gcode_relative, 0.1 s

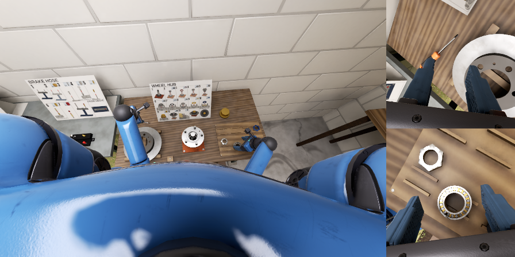R 369 -288 86, 27 33 -90, 77 -64 0, 80. L 425 350 246, 39 16 -91, -77 -48 -41, 44. Base. Camera 89 5 917, 40 3 -92, 8 -100 0

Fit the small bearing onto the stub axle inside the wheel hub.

T1 G91 G1 X0.2 Y-0.4 Z-10.1
